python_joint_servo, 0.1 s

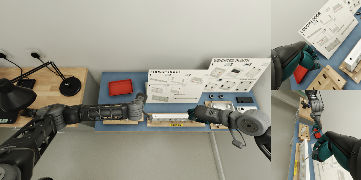R joints 15 74 -32 125 91 -56 -42, 387 -238 1138, 1 0 -100, 25 97 0, 14, tips 14 31 124, 22 60 126, 3 60 126, -10 43 56. L joints 32 29 -73 109 5 -78 70, 433 32 1001, -2 1 -100, -100 8 2, 14, tips 15 -31 126, 20 -61 126, 3 -60 126, -10 -43 56. Torso joints 592. Base. Head 16 67. Camera 216 16 1731, 38 10 -92, 27 -96 0
right.servo_j([0.256, 1.287, -0.552, 2.173, 1.588, -0.970, -0.727])
right.gripper.move(0.014)
right.move_thumb(0.014, 0.031, 0.124)
right.move_index(0.022, 0.060, 0.126)
right.move_middle(0.003, 0.060, 0.126)
right.move_ring(-0.010, 0.043, 0.056)
left.servo_j([0.561, 0.509, -1.280, 1.905, 0.088, -1.363, 1.229])
left.gripper.move(0.014)
left.move_thumb(0.015, -0.031, 0.126)
left.move_index(0.020, -0.061, 0.126)
left.move_middle(0.003, -0.060, 0.126)
left.move_ring(-0.010, -0.043, 0.056)
torso.move(0.592)
base.move(0.000, 0.000, 0.000)
head.move(0.272, 1.170)

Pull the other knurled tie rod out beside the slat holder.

right.gripper.move(0.000)
right.move_thumb(0.016, 0.042, 0.121)
right.move_index(0.021, 0.050, 0.123)
right.move_middle(0.003, 0.058, 0.125)
left.servo_j([0.555, 0.507, -1.283, 1.894, 0.080, -1.352, 1.231])
left.gripper.move(0.000)
left.move_thumb(0.016, -0.044, 0.122)
left.move_index(0.020, -0.055, 0.125)
left.move_middle(0.004, -0.054, 0.124)
left.move_ring(-0.010, -0.043, 0.057)
